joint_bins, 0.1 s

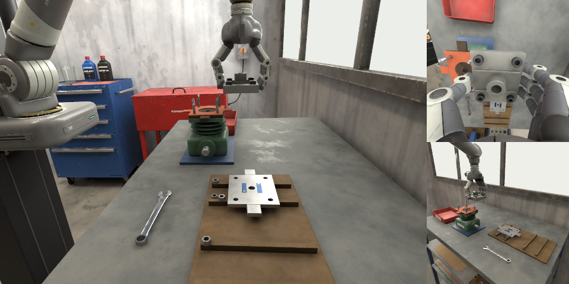R joints 13 32 28 79 -40 87 -7, 667 57 221, -1 0 -100, 100 -6 -1, 94, tips 0 -62 176, 30 56 178, 0 55 178, -30 55 178. Torso joints 741. Camera 608 -696 308, -4 94 -35, 100 3 -5

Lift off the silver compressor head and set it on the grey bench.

123 138 126 117 125 129 128 132 128 128 128 128 128 128 128 128 128 128 128 128 128
